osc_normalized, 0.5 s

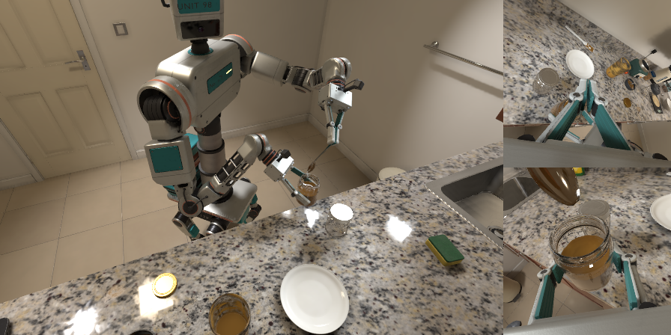R 591 -231 105, 86 -11 -50, -12 -99 0, 75. L 625 -186 325, 21 -83 -51, -77 -47 44, 2. Camera 663 -922 821, -30 68 -67, 92 40 0

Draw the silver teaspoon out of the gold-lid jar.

[-0.003, -0.018, 0.000, 0.000, 0.001, -0.014, 0.09, 0.140, 0.106, -0.118, -0.354, 0.379, -0.061, 1.00]
